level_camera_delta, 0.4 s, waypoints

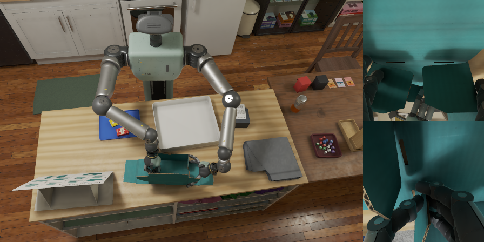R -99 1551 529, 0 93 -37, 100 -1 -3, 0, tips 0 -7 144, 23 -1 143, 0 8 147, -23 2 146. L 117 1547 536, -73 68 7, -13 -4 -99, 126, tips 0 82 141, 23 -78 145, 0 -65 149, -23 -94 134. Base. Camera 1584, 4 87 49, 100 -4 0

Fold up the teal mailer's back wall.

R500501500501500500500t500511495i500500500m500482491r500497498 L490508501500500500499t500508494i500489492m500478489r500490493 B500500500
